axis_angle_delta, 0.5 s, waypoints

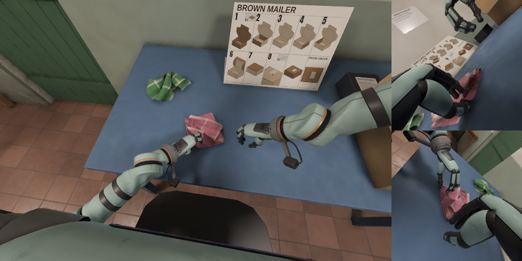R 355 -109 94, 0 0 -100, 40 91 0, 15, tips 13 26 105, 17 52 105, 3 53 105. L 363 50 21, 43 -34 -84, -66 52 -54, 18, tips 13 -24 105, 18 -54 106, 3 -54 106. Base. Head 9 54. Camera 121 11 562, 48 9 -87, 15 -99 -2

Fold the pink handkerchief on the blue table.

right position: 0.0 0.0 0.0; gripper: 1.5; thumb: 0.0 0.0 0.0; index: 0.0 0.0 0.0; middle: 0.0 -0.1 0.0
left position: 0.0 0.0 0.0; rotation: -0.64 -0.76 -0.12 0.1; gripper: 0.0; thumb: 0.0 -0.9 0.0; index: 0.0 1.1 0.0; middle: 0.0 1.1 0.0
